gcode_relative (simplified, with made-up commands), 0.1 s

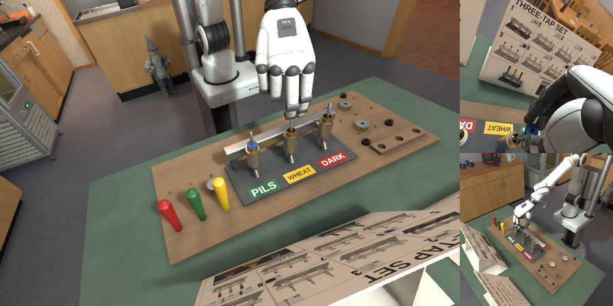R 649 -4 214, 0 0 -100, 91 -41 0, 16, tips 21 45 177, 34 82 179, 9 83 178, -14 59 84, -30 57 76. Base. Camera 1019 -262 518, -69 16 -70, 36 92 -14

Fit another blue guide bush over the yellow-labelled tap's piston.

G91 G1 X0.0 Y0.0 Z-3.0 A0.0 B0.0 C0.0 S1.0
